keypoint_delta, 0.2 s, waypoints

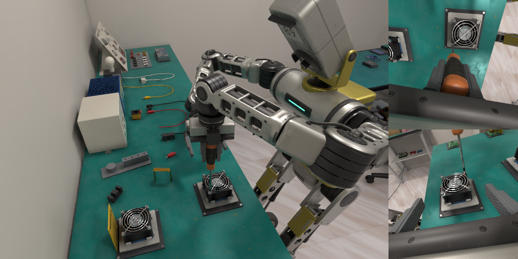R 30 569 654, 23 38 -90, -97 0 -25, 110. L 31 473 514, 0 100 -1, 100 0 9, 29. Base. Camera 694, -2 59 81, 100 3 0

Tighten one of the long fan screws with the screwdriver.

R500500500 L499502499470500488531500512 B500500500
